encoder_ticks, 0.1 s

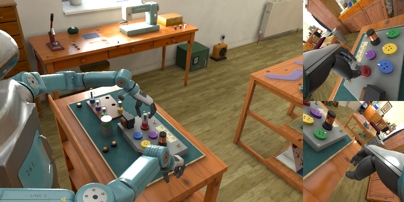R joints 79 2 -92 57 -115 47 -153, 581 60 104, 0 0 -100, 81 58 0, 32, tips 15 23 125, 21 70 126, 4 70 126. L joints 29 62 -23 96 60 -63 10, 500 424 133, 0 0 -100, -99 13 0, 31, tips 15 -23 124, 21 -70 126, 4 -69 125. Torso joints 472. Base. Camera 419 -603 915, 9 82 -56, 100 -9 3
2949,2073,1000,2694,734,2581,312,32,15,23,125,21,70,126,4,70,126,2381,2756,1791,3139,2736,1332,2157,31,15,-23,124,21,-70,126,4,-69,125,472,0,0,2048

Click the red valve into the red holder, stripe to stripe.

2949,2074,1000,2694,734,2580,312,32,15,23,125,21,71,125,4,70,125,2380,2756,1791,3141,2736,1332,2157,35,15,-21,124,21,-72,126,4,-72,125,472,0,0,2048
